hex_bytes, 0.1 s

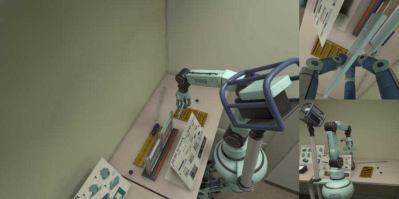R 144 941 832, 2 100 1, -90 1 44, 3, tips 0 -12 146, 6 6 144, -6 6 143. Base. Camera 1266, -6 72 69, 100 8 0

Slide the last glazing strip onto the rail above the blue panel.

9158687F5800800800FFF800800800800800800800800800800800800
